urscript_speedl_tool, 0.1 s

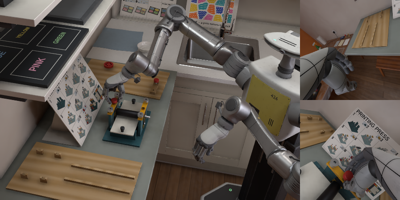R -109 1086 1435, 0 100 0, -100 0 -7, 23, tips 15 29 134, 26 69 136, 7 68 135, -11 43 71. L 272 1052 1062, 0 100 1, 84 0 54, 30, tips 15 -28 134, 25 -74 135, 7 -73 135, -11 -74 131. Base. Camera 1235, 4 60 80, 100 -6 0

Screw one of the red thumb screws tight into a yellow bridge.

speedl(in_tool([0.000, 0.000, 0.000, 0.00, 0.00, 0.00]), a=5) # right
rq_move(241) # right
set_thumb([0.021, 0.122, -0.074]) # right
set_index([-0.010, -0.060, -0.031]) # right
set_middle([-0.010, -0.060, -0.032]) # right
set_ring([0.000, 0.000, 0.000]) # right
speedl(in_tool([0.000, 0.000, 0.000, 0.00, 0.00, 0.00]), a=5) # left
rq_move(182) # left
set_thumb([0.000, 0.000, 0.000]) # left
set_index([0.000, 0.000, 0.000]) # left
set_middle([0.000, 0.000, 0.000]) # left
set_ring([0.000, 0.000, 0.000]) # left
set_base([0.000, 0.000, 0.00])
